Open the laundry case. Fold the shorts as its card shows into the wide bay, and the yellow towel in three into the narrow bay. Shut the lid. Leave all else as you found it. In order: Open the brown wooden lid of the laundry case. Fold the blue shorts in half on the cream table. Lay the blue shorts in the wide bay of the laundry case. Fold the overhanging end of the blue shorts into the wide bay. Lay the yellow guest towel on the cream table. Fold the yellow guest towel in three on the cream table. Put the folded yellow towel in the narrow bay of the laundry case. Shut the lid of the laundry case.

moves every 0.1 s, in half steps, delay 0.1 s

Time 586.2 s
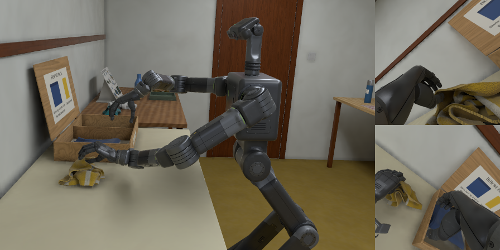C514 R434600669486599499401486492069t515505624i521589626m504589626r487590622l472589609e496568745 L403633622414551493551586504010t516467624i521441625m504442625r488445622l472440609e506603569

L502504500502500488500t499496500i500505500m500505500r500506499l500505500
Lt500495500i500505500m500505500r500505500l500505500
L502498500t500495500i500505500m500505500l500505500
Lt500494500i500506500m500506500l500505500
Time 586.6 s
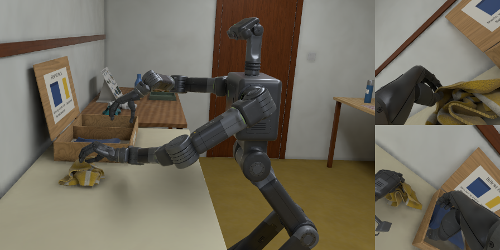C514 R434600669486599499401486492069t515505624i521589626m504589626r487590622l472589609e496568745 L403634622418557494557582505002t515463625i521446626m504447626r488452622l472447609e506603569

Lt500492499i500507498m500506499
Lt501487496i499507497m501505497
Lt503469487i498515493m501510494
Lt505455476i497523489m502513493
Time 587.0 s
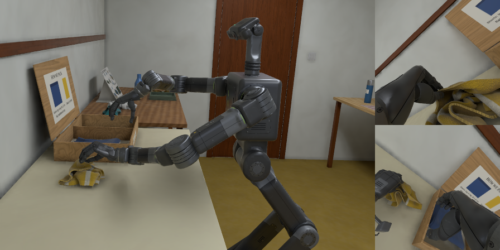C514 R434600669486599499401486492069t515505624i521589626m504589626r487590622l472589609e496568745 L403634622418557494557582505000t515464626i521449626m504451626r488453622l472451609e506603568

Lt506452472i498525487m502514492
hold
Lm503510494
hold
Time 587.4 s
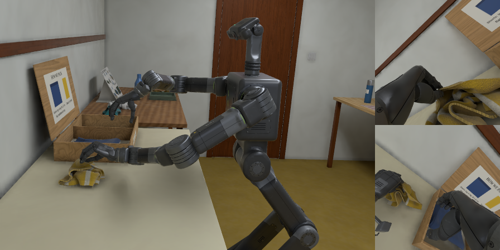C514 R434600669486599499401486492069t515505624i521589626m504589626r487590622l472589609e496568745 L403634622418557494557582505000t516461625i522448626m503454625r488453622l472451609e506603569

hold
L509470493499502494500e495480476
L516442488500502488500e494464456
L520426483500500486500e495458450
L522430483500500486500e498460454
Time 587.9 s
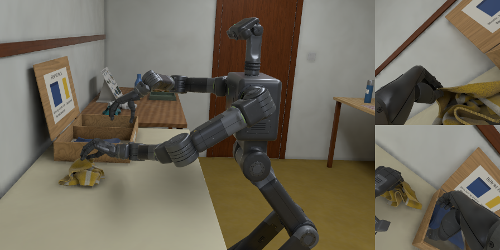C514 R434600669486599499401486492069t515505624i521589626m504589626r487590622l472589609e496568745 L405627621421561495561579504000t516461625i522448626m503454625r488453622l472451609e505597562

L527436476500500486500e501460451
L532440471502500484500e505460449
L536446469502500482500e509460450
L538446469502500482500e510458454
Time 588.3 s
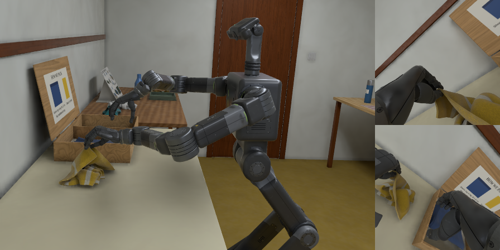C514 R434600669486599499401486492069t515505624i521589626m504589626r487590622l472589609e496568745 L411615616428569495569572505000t516461625i522448626m503454625r488453622l472451609e506589551

L538442469500500482500
L538444469500500482500
L536444469502500482500
L534450471502500484500
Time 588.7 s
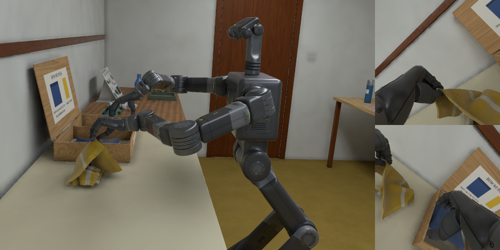C514 R434600669486599499401486492069t515505624i521589626m504589626r487590622l472589609e496568745 L419604609438578495578562505000t516460625i522448626m503454625r488453622l472451609e509581543

L524466481501500490500m502511494
hold
hold
Lt505455473m501512493
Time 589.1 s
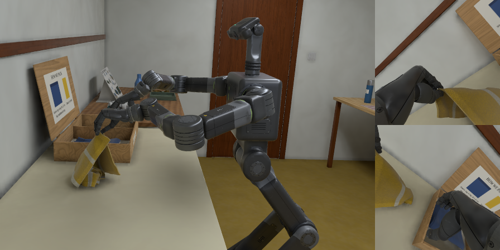C514 R434600669486599499401486492069t515505624i521589626m504589626r487590622l472589609e496568745 L423599606443582496582557505000t516460625i522448626m505453625r488453622l472451609e510578540

hold
hold
hold
L502498502
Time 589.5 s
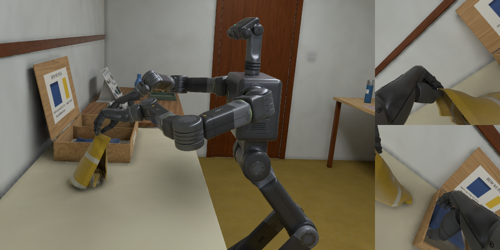C514 R434600669486599499401486492069t515505624i521589626m504589626r487590622l472589609e496568745 L423599606443582496582557505000t516460625i522448626m504453625r488453622l472451609e510578540

hold
hold
hold
hold
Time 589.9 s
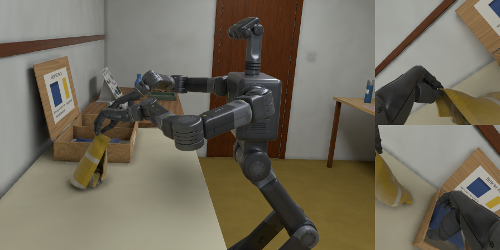C514 R434600669486599499401486492069t515505624i521589626m504589626r487590622l472589609e496568745 L423599607443582496582557505000t516460625i522448626m504453625r488453622l472451609e510578540

hold
hold
hold
hold
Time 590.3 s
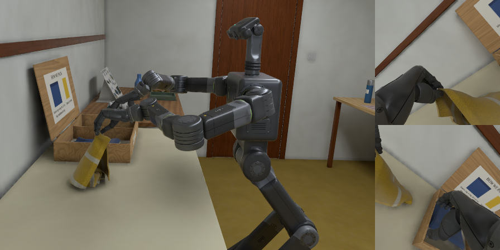C514 R434600669486599499401486492069t515505624i521589626m504589626r487590622l472589609e496568745 L423599607443582496582557505000t516460625i522448626m504453625r488453622l472451609e510578540

hold
hold
hold
hold
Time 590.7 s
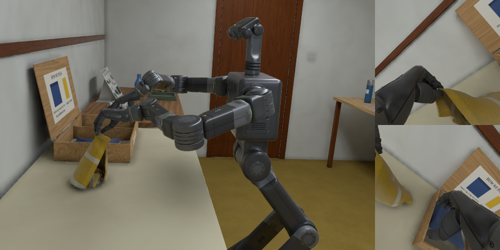C514 R434600669486599499401486492069t515505624i521589626m504589626r487590622l472589609e496568745 L423599607443582496582557505000t516460625i522448626m504453625r488453622l472451609e510578540

hold
hold
hold
hold
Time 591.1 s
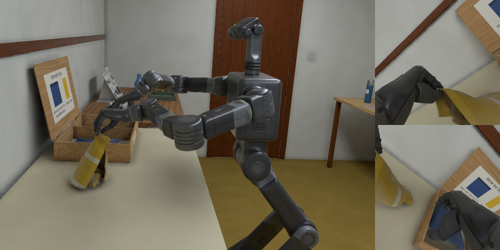C514 R434600669486599499401486492069t515505624i521589626m504589626r487590622l472589609e496568745 L423599607443582496582557505000t516460625i522448626m504453625r488453622l472451609e510578540

hold
hold
hold
B496501500
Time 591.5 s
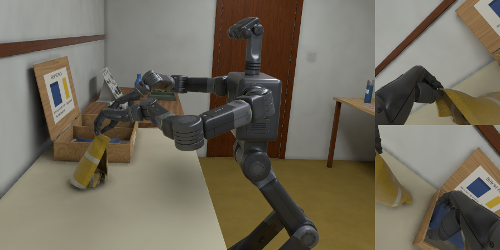C514 R434600669486599499401486492069t515505624i521589626m504589626r487590622l472589609e496568745 L423599607443582496582557505000t516460625i522448626m504453625r488453622l472451609e510578540

B489502500
B479505500
B470507499
B461509499
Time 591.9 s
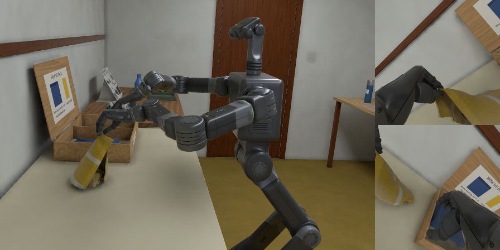C514 R440601669487599499401486492069t515505624i521589626m504589626r487590622l472589609e504568744 L428600606443582496582557505000t516460625i522448626m504453625r488453622l472451609e518578539

B452510499
B446512500
B442513499
B438514499
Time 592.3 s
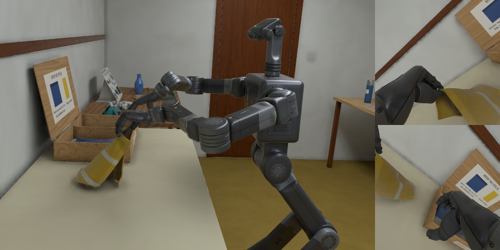C514 R462600666486599499401486492069t515505624i521589626m504589626r487590622l472589609e527568741 L451599603443582496582558505000t516460625i522448626m504453625r488453622l472451609e540578536

B434515499
B432516499
B432516499
B433515499
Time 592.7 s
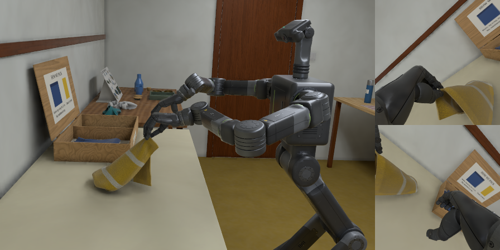C514 R491600662486599499401486493069t515505624i521589626m504589626r487590622l472589609e556568736 L479599599443582496582557505000t516460625i522448626m504453625r488453622l472451609e569578532

B435514499
B440513499
B444513499
B450511499
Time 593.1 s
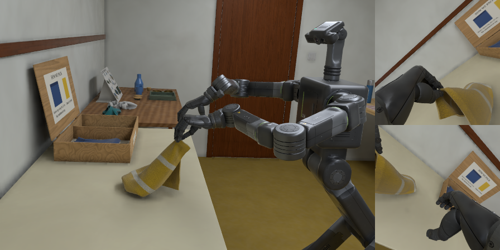C514 R518600658486599499401486493069t515505624i521589626m504589626r487590622l472589609e583568732 L507599595443582496582558505000t516460625i522448626m504453625r488453622l472451609e595578528

B458509500
B466508500
B475506500
B485503499
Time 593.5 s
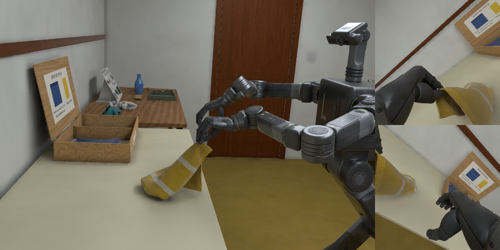C514 R536600655486599499401486493069t515505624i521589626m504589626r487590622l472589609e599568730 L524599593442582496582558505000t516460625i522448626m504453625r488453622l472451609e611578526

L494502501500500498500 B493501500
hold
hold
hold
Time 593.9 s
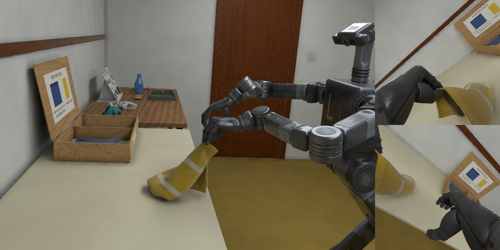C514 R538600655486599499401486493069t515505624i521589626m504589626r487590622l472589609e600568730 L526599593443582496582557505000t516460625i522448626m504453625r488453622l472451609e612578525

hold
hold
hold
hold
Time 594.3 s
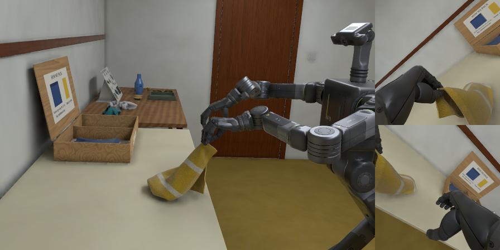C514 R538600655486599499401486493069t515505624i521589626m504589626r487590622l472589609e601568730 L526599593443582496582557505000t516460625i522448626m504453625r488453622l472451609e612578525

hold
hold
hold
hold
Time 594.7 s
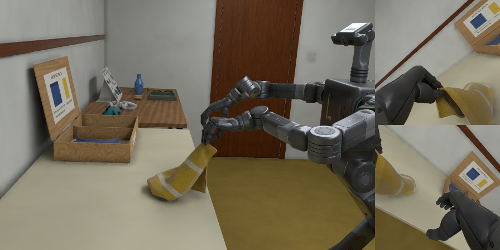C514 R538600655486599499401486493069t515505624i521589626m504589626r487590622l472589609e601568730 L526599593443582496582557505000t516460625i522448626m504453625r488453622l472451609e612578525

R513500510495498505500 L520484511500492498500
R521504519487496508500 L533474522501482496500
R526508529485496510500 L542466531501478496500
R526508529485496508500 L542466531501478496500
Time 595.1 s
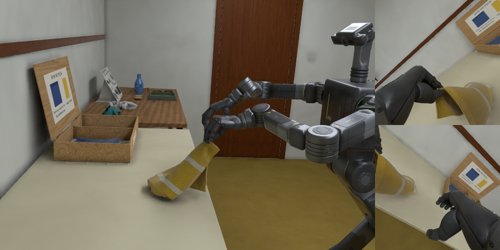C514 R540601657483598493402482492069t515505624i521589626m504589626r487590622l472589609e606570737 L530596595445583493582555512000t516460625i522448626m504453625r488453622l472451609e609577530

R524508525485494508500 L542466529501480496500
R523506523483494510500 L542468527501478496500
R523508523483496510500 L542468525501478496500e471482552
R523508523485496508500 L540468527501478496500e473480552
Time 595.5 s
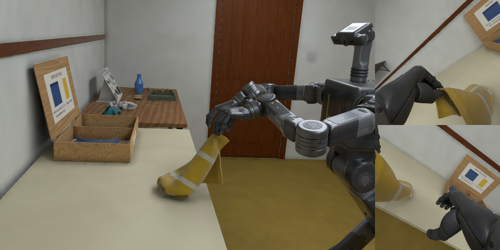C514 R545603662476595482404474491069t515505624i521589626m504589626r487590622l472589609e615573746 L539590601449585486581553525000t516460625i522448626m504453625r488453622l472451609e603575539

R523508523485494508500 L540468527501480496500e473472556
R523506523485494510500 L540468529501480496500e474434548
R523508521485496510500 L540472527501480494500e480368543
R521506521487496508500 L537470521501480496500
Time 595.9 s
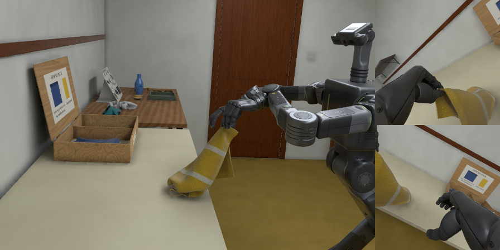C514 R549605667471591470406467491069t515505624i521589626m504589626r487590622l472589609e626575754 L547584607454587480578550537000t516460625i522448626m504453625r488453622l472451609e598560549

R523508521487496508500 L537470517501480496500e505354552
R523506519485496510500 L539470521501480494500e514364559
R518504514489496508500 L528474514501484496500e515406548
L515488506e507464523
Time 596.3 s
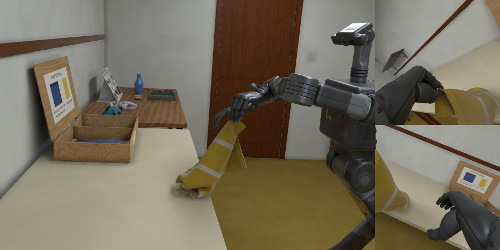C514 R553606671467586461408461492069t515505624i521589626m504589626r487590622l472589609e636574759 L555578611460588474573548548000t516460625i522448626m504453625r488453622l472451609e600535559

hold
hold
hold
hold
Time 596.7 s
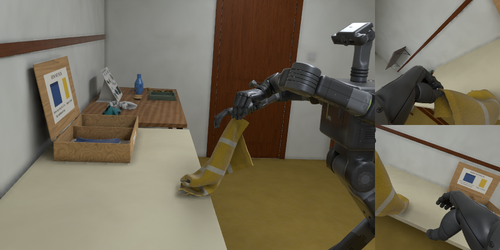C514 R553607672466585460409460492069t515505624i521589626m504589626r487590622l472589609e636574759 L555578611461588474573547549000t516460625i522448626m504453625r488453622l472451609e600534559

hold
L504498499500498500500
hold
R503498496
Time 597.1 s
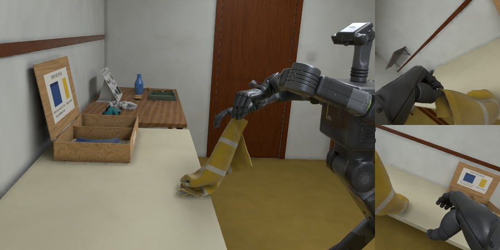C514 R553607672466585460409460492069t515505624i521589626m504589626r487590622l472589609e636574759 L555578612461588473573547550000t516460625i522448626m504453625r488453622l472451609e600534560

hold
hold
hold
hold
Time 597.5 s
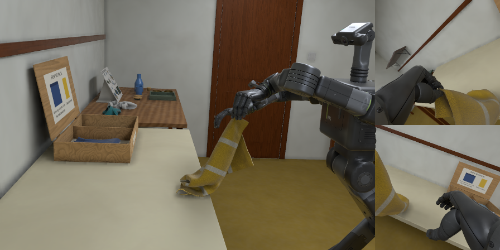C514 R554607672466585460409460492069t515505624i521589626m504589626r487590622l472589609e636574759 L555578612461588473573547550000t516460625i522448626m504453625r488453622l472451609e600534560

hold
hold
hold
hold
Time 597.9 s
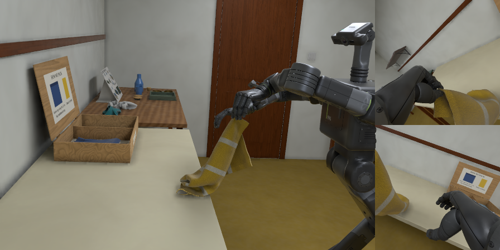C514 R554607672466585460409460492069t515505624i521589626m504589626r487590622l472589609e636574759 L555578612461588473573547550000t516460625i522448626m504453625r488453622l472451609e600534560

hold
hold
hold
hold
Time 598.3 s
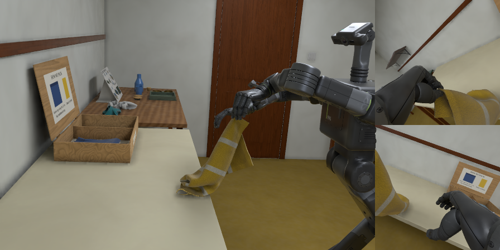C514 R554607672466585460409460492069t515505624i521589626m504589626r487590622l472589609e636574759 L555578612461588473573547550000t516460625i522448626m504453625r488453622l472451609e600534560

hold
hold
hold
hold
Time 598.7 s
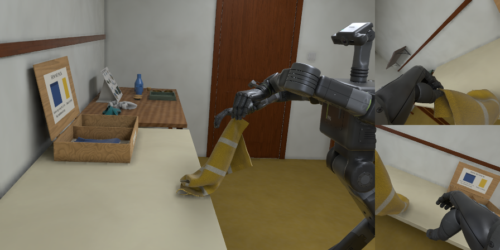C514 R554607672466585460409460492069t515505624i521589626m504589626r487590622l472589609e636574759 L555578612461588473573547550000t516460625i522448626m504453625r488453622l472451609e600534560

hold
hold
hold
hold
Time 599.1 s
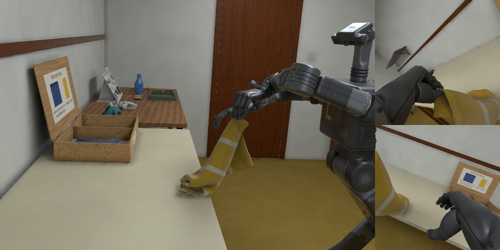C514 R554607672466585460409460492069t515505624i521589626m504589626r487590622l472589609e636574759 L555578612461588473573547550000t516460625i522448626m504453625r488453622l472451609e600534560

hold
hold
hold
hold
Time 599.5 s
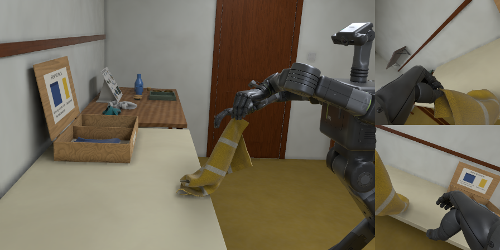C514 R554607672466585460409460492069t515505624i521589626m504589626r487590622l472589609e636574759 L555578612461588473573547550000t516460625i522448626m504453625r488453622l472451609e600534560

hold
B495500500
B483500501
B467500501
